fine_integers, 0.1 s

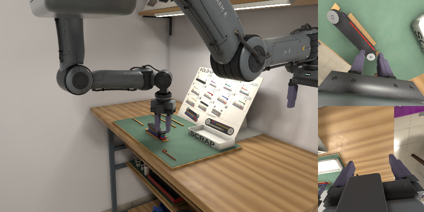R 636 -194 224, 0 0 -100, 0 -100 0, 94. L 369 235 64, -1 0 -100, 63 -77 0, 35. Base. Camera -161 -628 452, 49 83 -28, 86 -51 0
63640,-19377,22373,-31415,-1,2,9400,36930,23498,6363,-29568,-10586,95,3486,0,0,0

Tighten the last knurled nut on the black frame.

63647,-19383,22388,-31417,-2,0,9400,36880,23474,6371,-26255,-17187,45,3486,-8,14,0
